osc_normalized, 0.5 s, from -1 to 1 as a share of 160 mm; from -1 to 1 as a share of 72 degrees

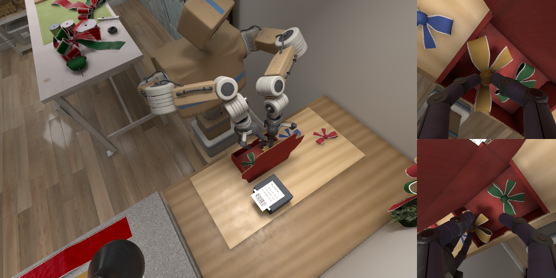R 468 -38 1080, 30 20 -93, -63 -70 -35, 32, tips 0 -25 146, 0 24 147. L 457 72 996, 13 -1 -99, 67 -74 10, 11, tips 0 13 146, 0 -15 146. Base. Camera 761 -332 1827, -49 18 -85, 51 85 -12

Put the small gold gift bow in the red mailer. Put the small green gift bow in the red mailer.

[0.082, -0.054, 0.408, 0.159, 0.040, -0.236, 0.48, 0.000, 0.000, 0.000, 0.000, 0.000, 0.000, 0.045, -0.160, -0.223, 0.008, 0.004, 0.142, 0.99, 0.000, 0.000, 0.000, 0.000, 0.000, 0.000, 0.000, 0.000, 0.000]
